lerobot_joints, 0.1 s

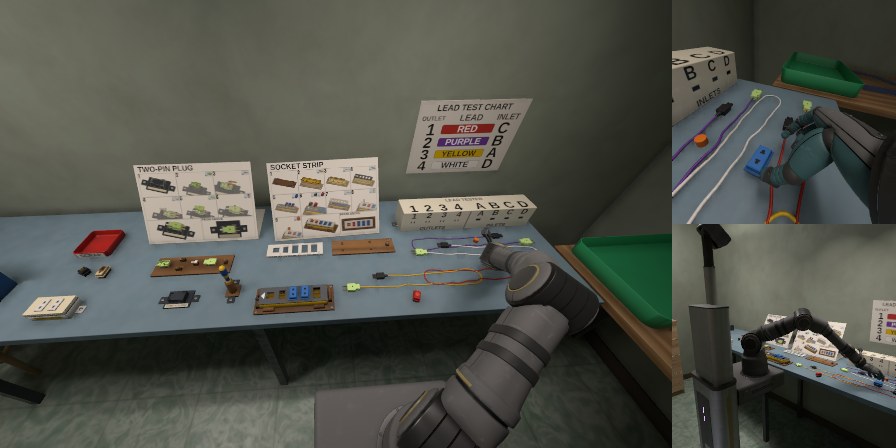R joints 56 58 23 78 76 -28 -27, 529 -436 55, 57 -10 -81, -17 -99 0, 33, tips 13 8 104, 13 70 105, 5 37 62. Torso joints 526. Base. Camera 23 152 724, 73 -5 -68, -7 -100 0
{"j1.pos": 55.5, "j2.pos": 57.8, "j3.pos": 22.8, "j4.pos": 78.1, "j5.pos": 76.0, "j6.pos": -27.6, "j7.pos": -27.5, "grip.pos": 41, "thumb_x.pos": 12.9, "thumb_y.pos": 7.6, "thumb_z.pos": 104.0, "index_x.pos": 12.9, "index_y.pos": 70.4, "index_z.pos": 104.9, "middle_x.pos": 5.4, "middle_y.pos": 36.8, "middle_z.pos": 61.9, "t1.pos": 526.2, "forward.pos": 0.0, "left.pos": 0.0, "turn_left.pos": 0.0}

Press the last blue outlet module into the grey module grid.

{"j1.pos": 55.3, "j2.pos": 58.1, "j3.pos": 22.8, "j4.pos": 77.8, "j5.pos": 76.0, "j6.pos": -27.9, "j7.pos": -27.3, "grip.pos": 42, "thumb_x.pos": 13.0, "thumb_y.pos": 7.3, "thumb_z.pos": 104.1, "index_x.pos": 13.0, "index_y.pos": 70.6, "index_z.pos": 104.9, "middle_x.pos": 5.4, "middle_y.pos": 36.9, "middle_z.pos": 61.9, "t1.pos": 526.2, "forward.pos": -0.1, "left.pos": 0.1, "turn_left.pos": 0.0}
